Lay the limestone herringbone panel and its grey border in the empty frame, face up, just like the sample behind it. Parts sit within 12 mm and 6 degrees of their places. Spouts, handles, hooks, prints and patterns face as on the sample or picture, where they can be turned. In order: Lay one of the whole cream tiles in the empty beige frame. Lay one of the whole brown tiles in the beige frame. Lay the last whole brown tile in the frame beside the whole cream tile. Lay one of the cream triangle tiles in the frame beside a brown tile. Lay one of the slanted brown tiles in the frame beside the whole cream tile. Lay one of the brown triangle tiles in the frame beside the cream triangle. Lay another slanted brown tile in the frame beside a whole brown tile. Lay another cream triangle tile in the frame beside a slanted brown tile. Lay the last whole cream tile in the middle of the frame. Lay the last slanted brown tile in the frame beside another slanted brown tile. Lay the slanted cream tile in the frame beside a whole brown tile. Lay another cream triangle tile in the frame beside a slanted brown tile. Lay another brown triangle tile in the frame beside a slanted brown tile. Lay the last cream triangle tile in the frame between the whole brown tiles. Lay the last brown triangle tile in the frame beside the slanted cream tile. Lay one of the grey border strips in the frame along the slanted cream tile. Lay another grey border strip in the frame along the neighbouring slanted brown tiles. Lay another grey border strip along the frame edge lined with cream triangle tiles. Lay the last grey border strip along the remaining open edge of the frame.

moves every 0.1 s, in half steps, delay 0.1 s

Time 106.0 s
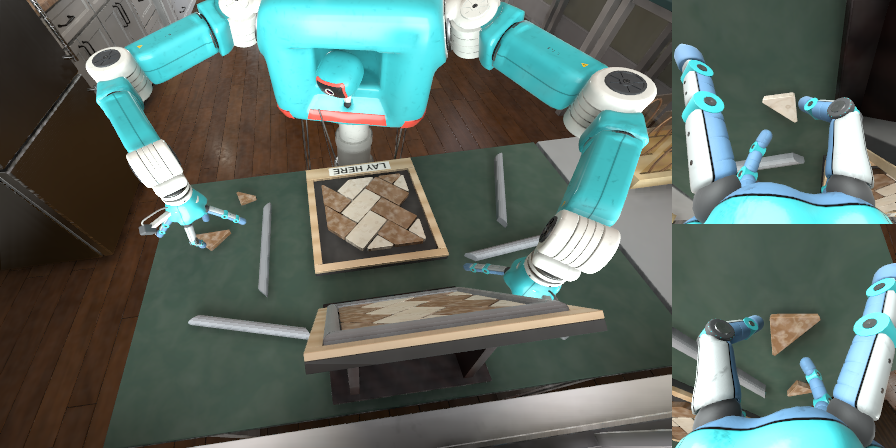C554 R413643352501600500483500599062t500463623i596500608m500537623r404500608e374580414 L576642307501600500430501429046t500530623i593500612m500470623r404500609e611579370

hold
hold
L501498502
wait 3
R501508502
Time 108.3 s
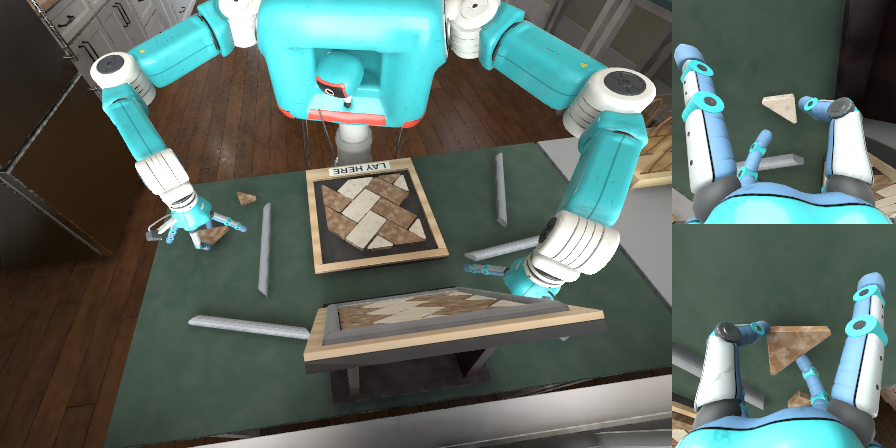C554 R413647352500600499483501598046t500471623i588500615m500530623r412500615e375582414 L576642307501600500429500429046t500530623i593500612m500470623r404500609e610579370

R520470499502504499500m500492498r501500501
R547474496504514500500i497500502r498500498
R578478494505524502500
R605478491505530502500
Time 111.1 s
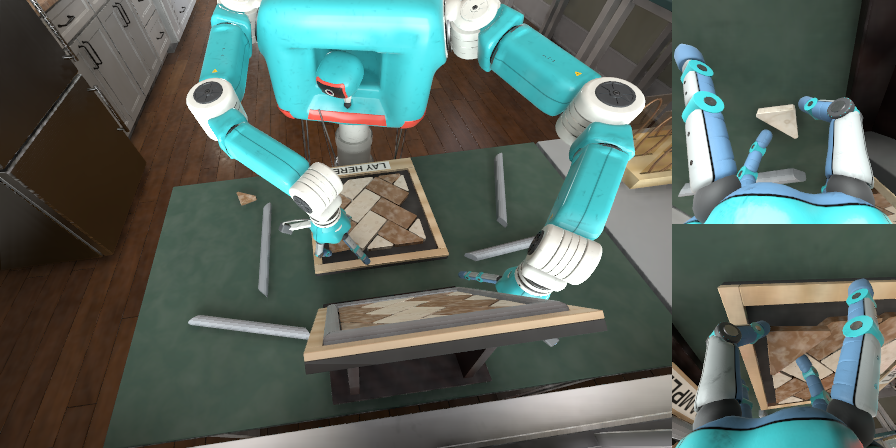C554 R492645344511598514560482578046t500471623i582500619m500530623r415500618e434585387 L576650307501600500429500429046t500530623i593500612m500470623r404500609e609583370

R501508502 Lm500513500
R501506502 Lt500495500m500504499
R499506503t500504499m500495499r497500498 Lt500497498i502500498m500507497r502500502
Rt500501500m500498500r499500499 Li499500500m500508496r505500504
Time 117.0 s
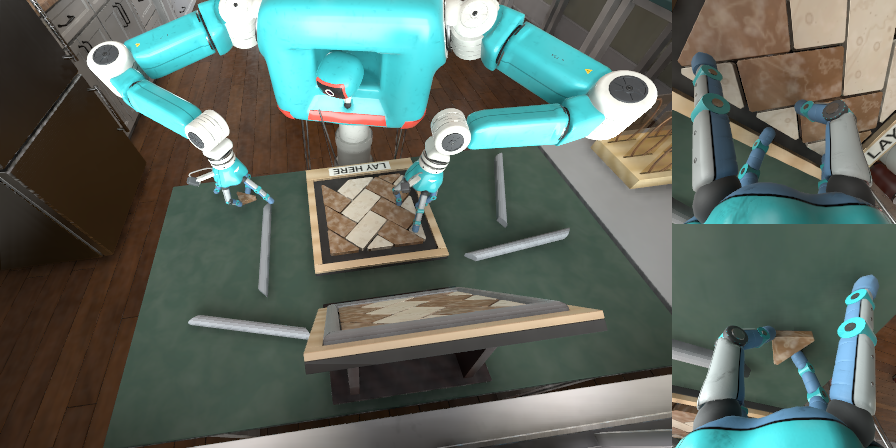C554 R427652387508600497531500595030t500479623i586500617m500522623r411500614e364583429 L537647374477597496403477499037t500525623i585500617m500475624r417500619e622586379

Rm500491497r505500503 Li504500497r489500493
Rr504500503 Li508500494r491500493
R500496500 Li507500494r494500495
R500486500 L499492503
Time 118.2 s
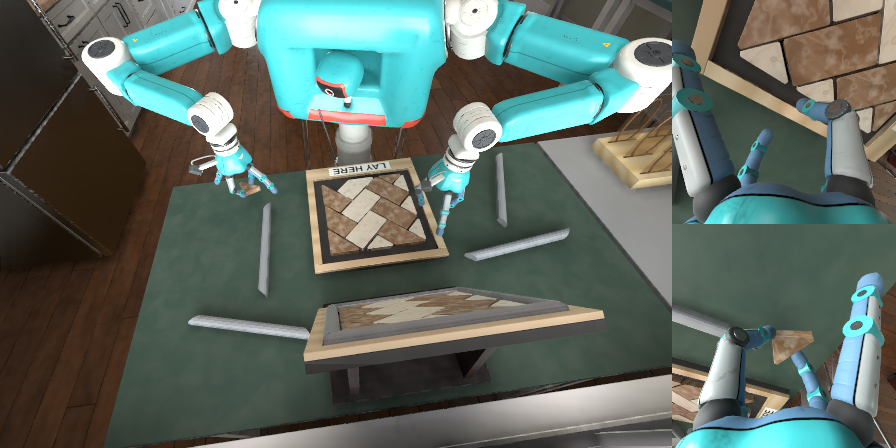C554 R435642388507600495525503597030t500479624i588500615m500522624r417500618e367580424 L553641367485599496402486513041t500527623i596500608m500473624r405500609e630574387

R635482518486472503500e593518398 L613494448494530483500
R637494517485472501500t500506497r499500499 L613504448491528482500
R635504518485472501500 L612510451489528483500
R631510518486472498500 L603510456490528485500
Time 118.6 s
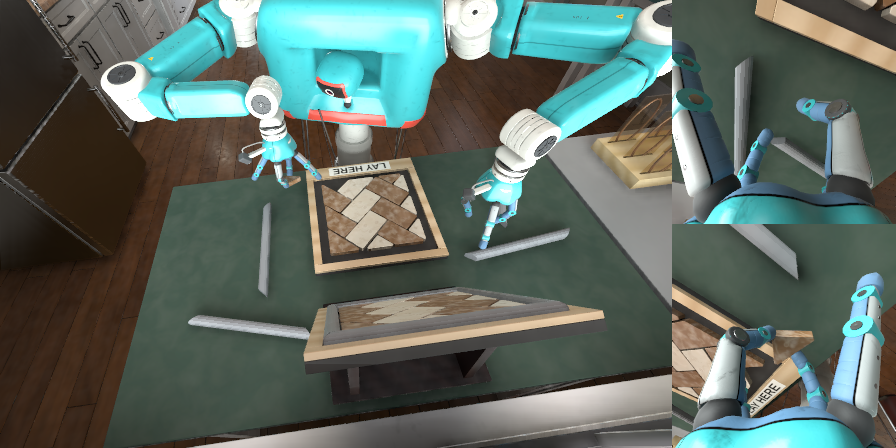C554 R460639391507599487508512599030t500479624i588500615m500522624r417500619e387585403 L575639357495600494405497532042t500527623i596500608m500473624r404500609e638565398

R619510517486476498500r501500500 L589506463492524488500
R582506511490484498500 L560502476494516492500
R545500508495490498500 L530500489495508496500
R518498504 L509498495
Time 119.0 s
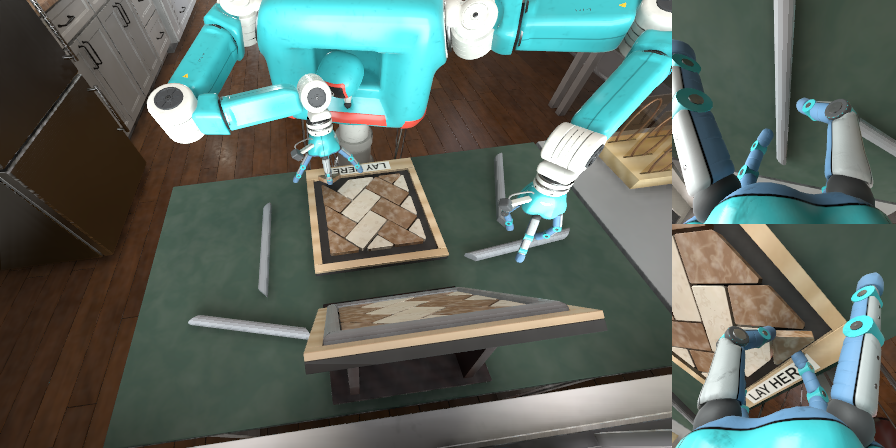C554 R488641394511597478488523597030t500479623i588500615m500522624r417500618e411590391 L598642347504599487413509549042t500527623i596500608m500473624r404500609e641562404

L502496499
hold
hold
hold
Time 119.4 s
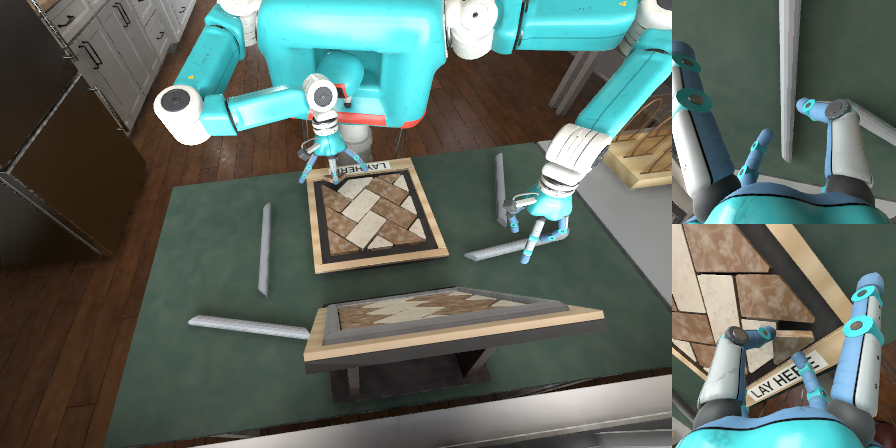C554 R491641395512597477486524596030t500479623i588500615m500522624r418500618e413590391 L599642346504599486414511550042t500527623i596500608m500473624r404500609e641562405

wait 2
Lt500507503i497500503m500493502r503500503
Lt500521504i490500508m500479503r510500508
Lt500534502i482500512m500464501r518500512
Lt500539497i479500512m500462498r521500512
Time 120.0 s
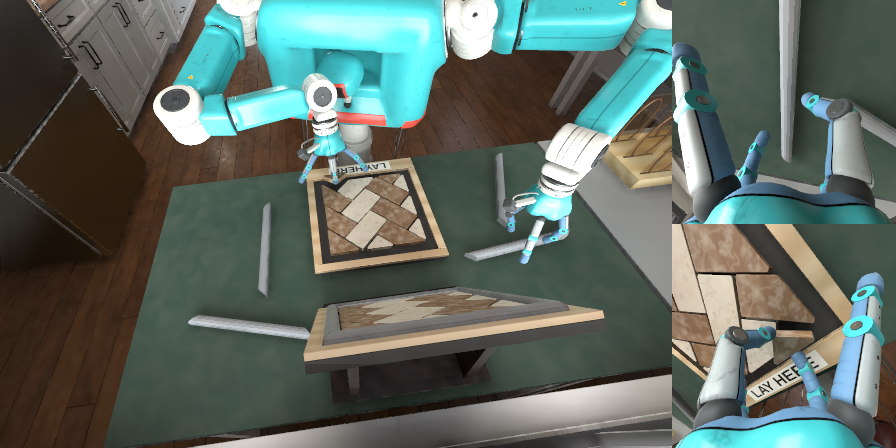C554 R490641395512597478487524596030t500479623i588500615m500522624r418500618e413590391 L599641346504599486414511550065t500540627i591500613m500462626r409500613e641562405

Lt500526496m500472496
Lt500514497i491500504
hold
hold
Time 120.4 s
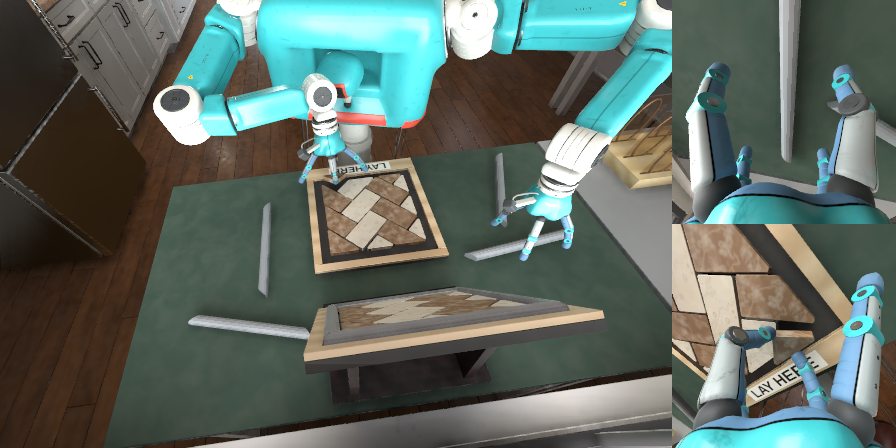C554 R490641395512597478487524596030t500479623i588500615m500522624r418500618e413590391 L599641346504599486414511550126t500572624i574500622m500429624r426500623e641562405

R498502501 Lt500495500i494500501m500504500r505500501
R498506501 L498500501t500488500i487500501m500512500r513500501
R500510500 Lr513500500
R500512500 L500500500t500491499i489500499m500511499r511500499
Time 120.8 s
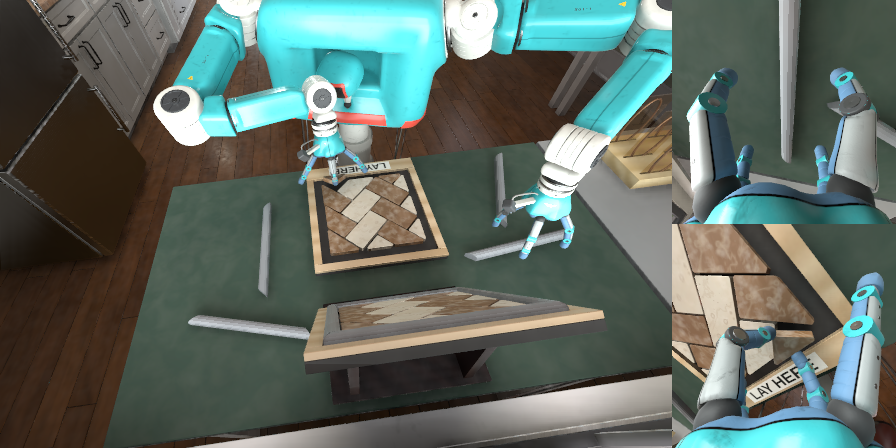C554 R490643395512597477487524596030t500479623i588500615m500522624r418500618e413591391 L599642346504599486414511550116t500565624i565500624m500436624r435500624e641562405

R499512503 Lt500494499i490500499m500511499r510500499
R499512503 Lt500494500i490500500m500511500r511500500
R500512500 Lt500494500i488500500m500512500r512500500
R502510499 Lt500494500i488500500m500513500r513500500
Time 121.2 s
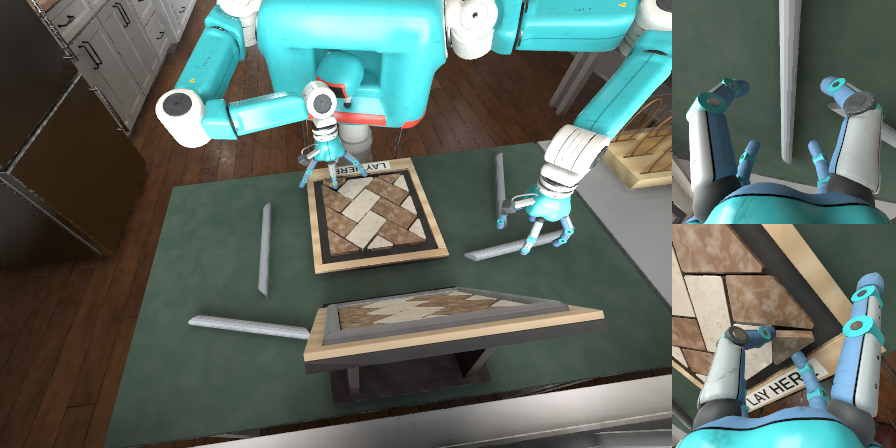C554 R490646395512597477487524596030t500479623i588500615m500522624r418500618e413593392 L599642346504599486414511550095t500556623i553500623m500448623r448500623e641562405

R502506499 Lt500493500i489500500m500512500r512500500
R500504500t500504499m500493497 Lt500492500i488500500m500512500r512500500
Rt500501499m500497499 Lt500491500i488500500m500512500r512500500
Rt500499500m500501500 Lt500491500i488500500m500512500r512500500
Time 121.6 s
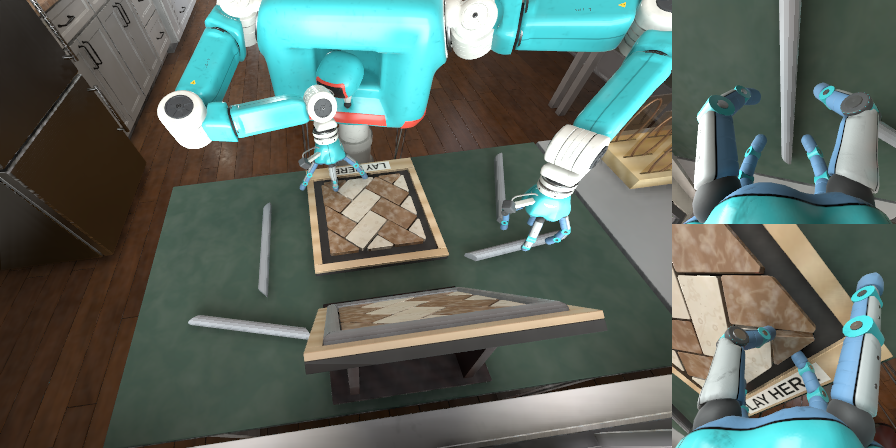C554 R490648394512597478486524596030t500479624i588500615m500522624r418500618e413594392 L599642346504599486414511550072t500548623i539500623m500462623r461500623e641562405

Rt500498500m500502500 Lt500490500i495500500m500505500r505500500
Rt500497500m500504500 Lt500488500i494500500m500505500r505500500
Lt500488500i496500500r503500500
Ri502500499r497500498 Lt500498499i494500499m500505499r505500499
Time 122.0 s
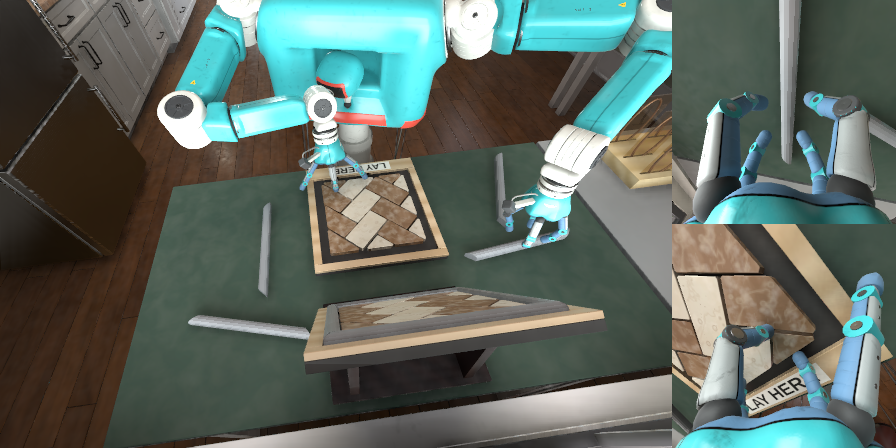C554 R490648394512597478487524596036t500476624i588500615m500525624r418500618e413594392 L599642346504599486414511550051t500535623i531500623m500470623r470500623e641562405

Ri505500496m500501500r492500495 Lt500497499i490500498m500509498r509500498
Ri505500496m500500499r491500494 Lt500498500i498500500m500501500r501500500
Ri506500495r492500494 Lt500493499i495500499m500504499r504500499
Ri503500497m500499500r493500495 Lt500498500i504500501m500496501r497500501
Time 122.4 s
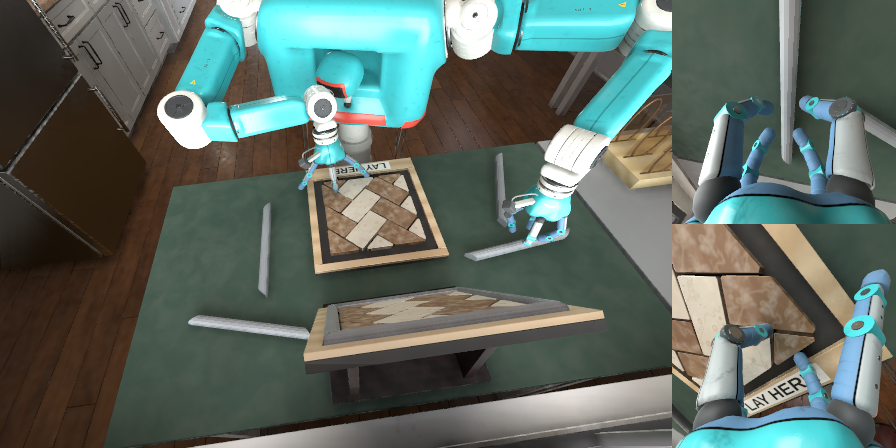C554 R490648394512597477487524596038t500475623i592500612m500526623r411500614e413594392 L599642346504599486414511550041t500530623i524500622m500476622r475500622e641562405

R501488502i503500497 Lt500498501
R500478500e503480494 Lt500500501r497500501
R496472500501498502500r498500498e499476494
R489470501501496502500t500498500m500502500 L498498501
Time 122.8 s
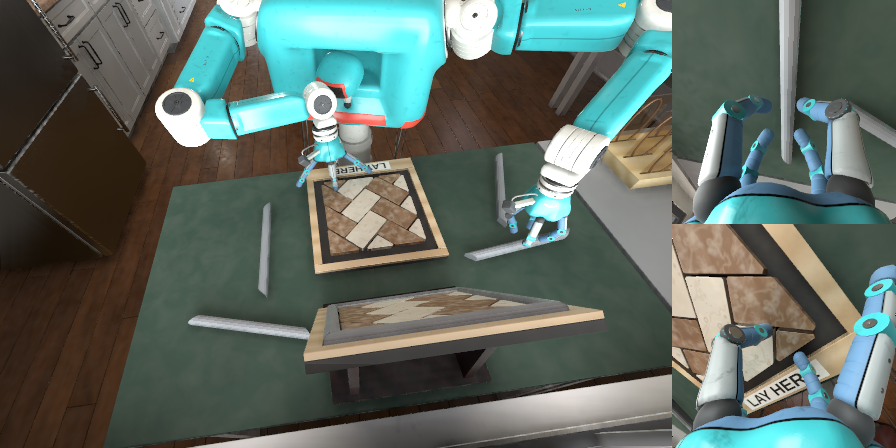C554 R490645394512597478486524596037t500475623i595500609m500525624r405500610e413592392 L599642346504599486414511550042t500528623i527500623m500473623r473500623e641562405

R470472500500488500500
R448476495502480499500
R418478490504472500500 L501498502
R395480489504464500500
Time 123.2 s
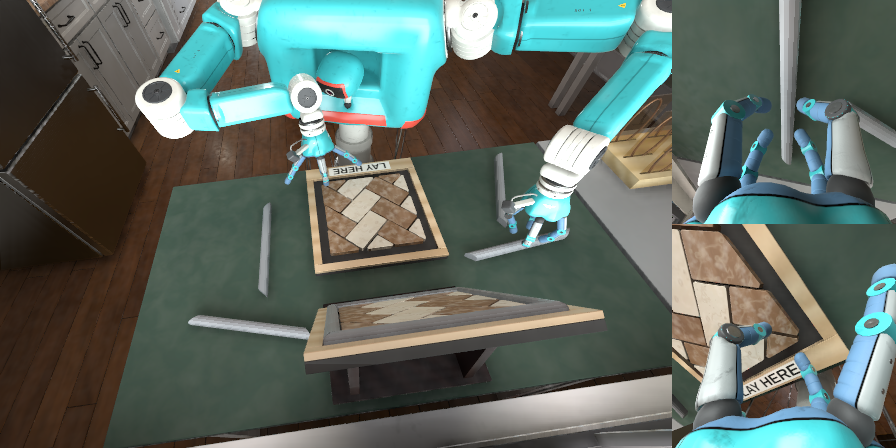C554 R482640393514597480476523594041t500473623i596500609m500527624r404500608e405587393 L599642346504599486414511550042t500528623i527500623m500473623r473500623e641562404

R376480487505456502500
R367480487505452502500e376442600
R365482487504452503500
R365484487504452503500
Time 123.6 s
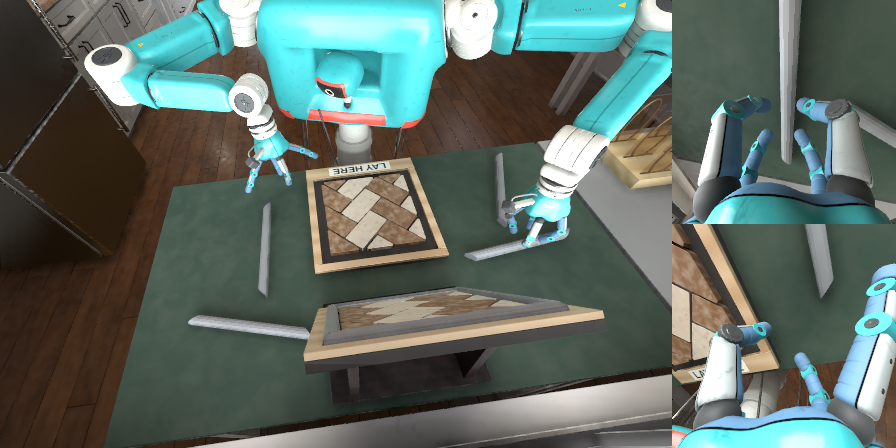C554 R454636390519598489446520582041t500473623i596500609m500527624r404500608e377577410 L599642346504599486414511550042t500528623i527500623m500473623r473500623e641562404

R367490486505450504500
R366496484505450504500
R364502485505450504500
R365506487504450503500
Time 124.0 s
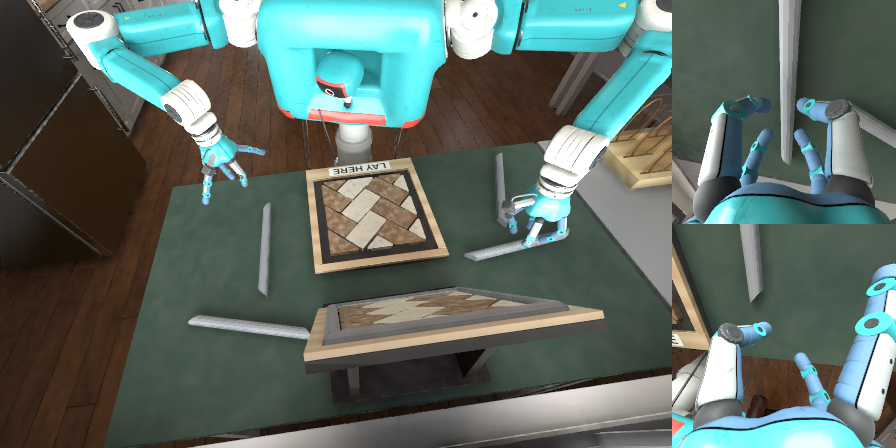C554 R425635386519598498420516558041t500473623i596500609m500527624r404500608e362568432 L599642346504599486414511550042t500528623i527500623m500473623r473500623e641562404

R367512486502450504500
R368514485501450506500
R376512487501452506500e497494515
R388508488502458504500
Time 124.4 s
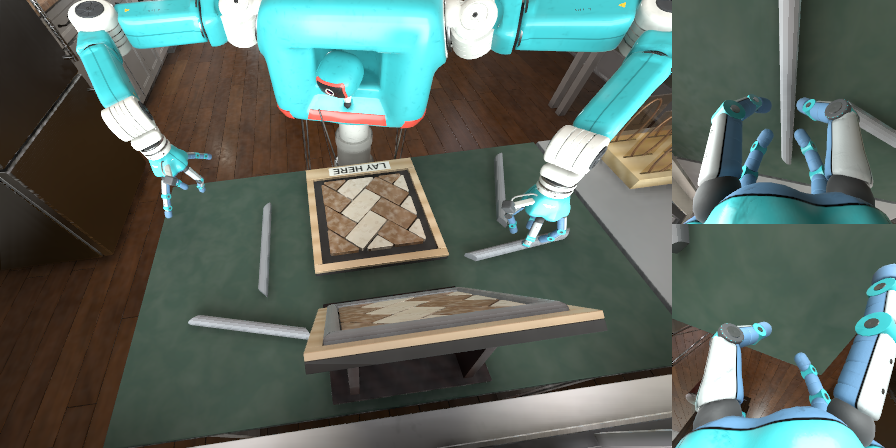C554 R395638383515599506404513526041t500473623i596500609m500527624r404500608e358566443 L599642346504599486414511550042t500528623i527500623m500473623r473500623e641562404

R411502490500466504500
R436500495500474504500
R462498497499484503500
R484498499
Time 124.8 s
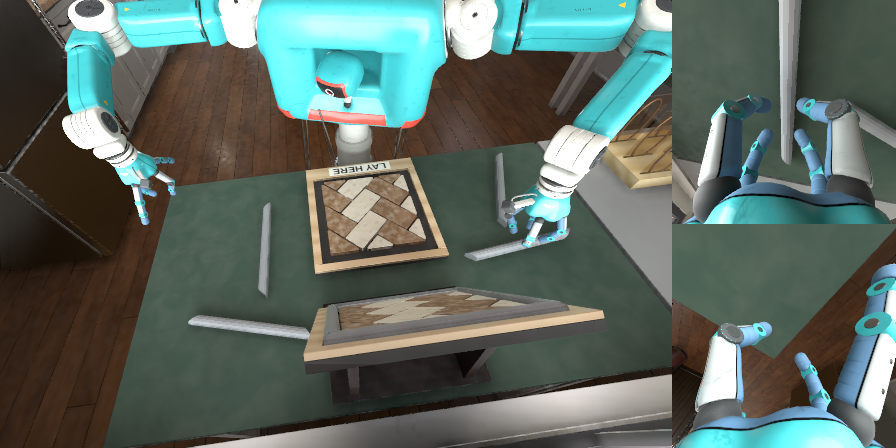C554 R379639381511599509401510505041t500473623i596500609m500527624r404500608e358566444 L599642346504599486414511550042t500528623i527500623m500473623r473500623e641562404

R496498500
hold
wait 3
Rt500497500i499500500m500503500r501500501
Rt500487503i494500505m500513503r506500505
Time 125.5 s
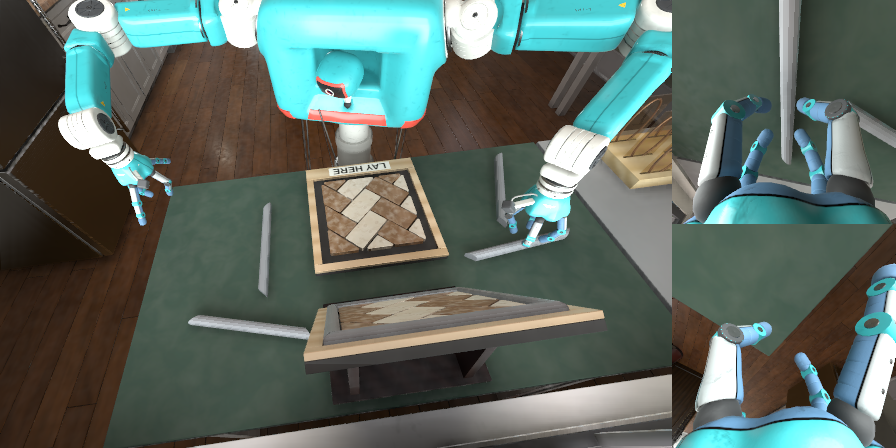C554 R376639381510599509401510502041t500473623i596500609m500527624r404500608e358566445 L599642346504599486414511550042t500528623i527500623m500473623r473500623e641562404

Rt500471503i486500510m500529503r515500510
Rt500463501i480500513m500539500r520500513
Rt500467497i482500511m500534497r518500511
hold
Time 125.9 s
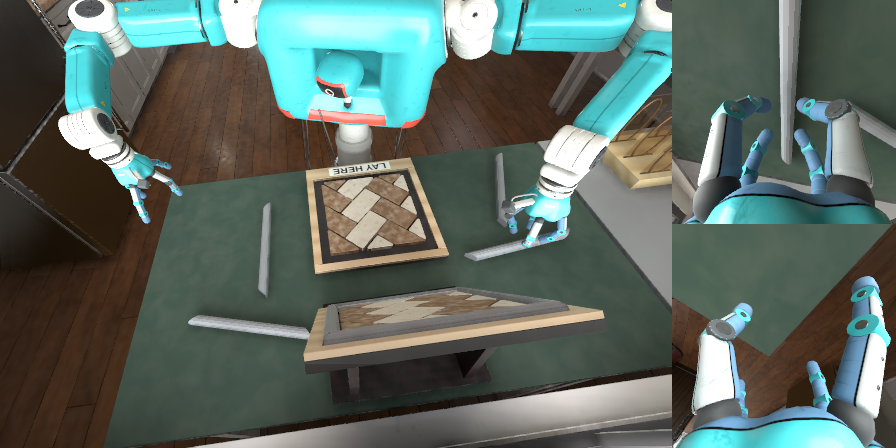C554 R377639381510599509401510502103t500441627i582500619m500558627r418500618e358566445 L599642346504599486414511550042t500528623i527500623m500473623r473500623e641562404

Rt500491497
Rr503500501
hold
L501502502
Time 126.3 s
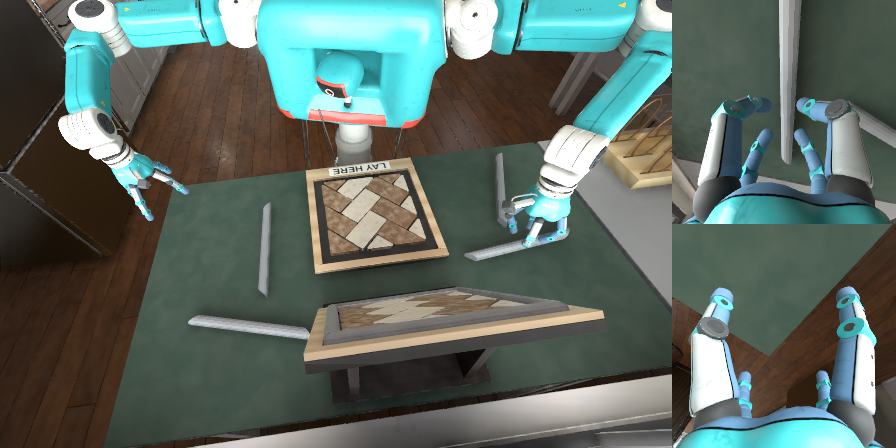C554 R377639380510599509401510502126t500428623i573500623m500572624r427500623e358566445 L599642346504599486414511550042t500528623i527500623m500473623r473500623e641562404

L501512502
L500522500
L500530500
L501530502
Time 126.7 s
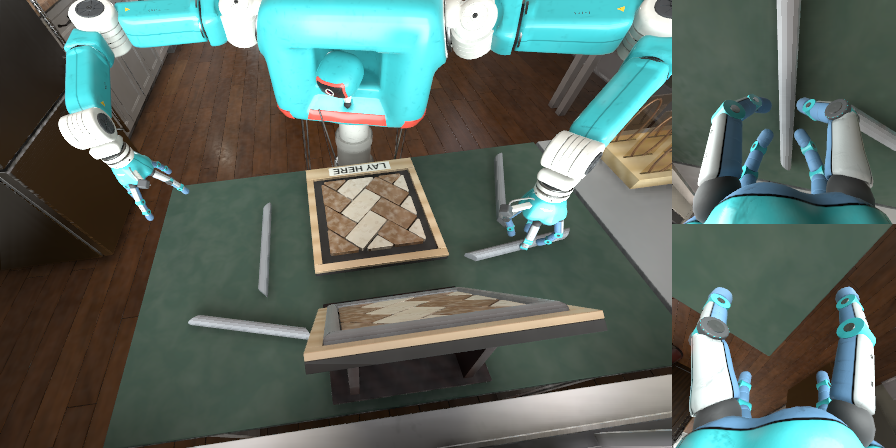C554 R377639381510599509401510502126t500427623i573500623m500572623r427500623e358566445 L599646346504599486414511550042t500528623i527500623m500473623r473500623e640564404

L499522503
L501512502t500491500i491500500m500508500r508500500
L501504502t500487500i488500500m500512500r512500500
Lt500487500i488500500m500512500r512500500
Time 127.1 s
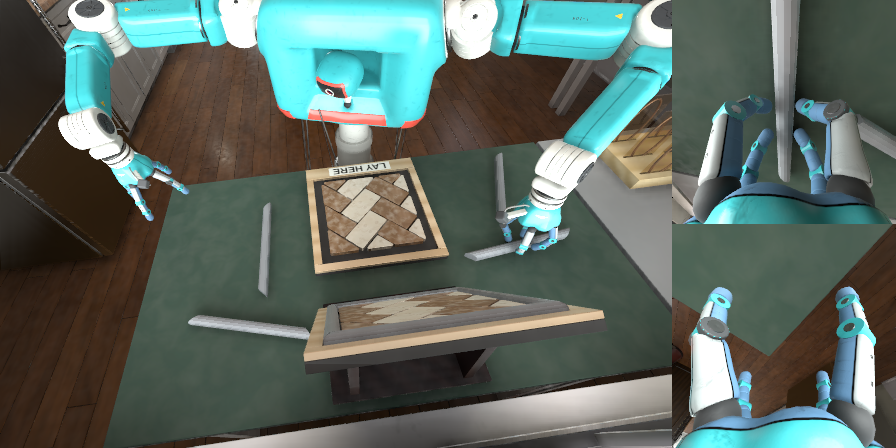C554 R377639381510599509401510502126t500427623i573500623m500572623r427500623e358566445 L599651346504599486414511550035t500524624i524500624m500475623r475500623e640566402

Lt500497500i494500500m500509500r509500500
Lt500496497i493500496m500505497r505500497
Lt500492494i487500492m500512493r511500493
Lt500488493i483500490m500515491r514500491
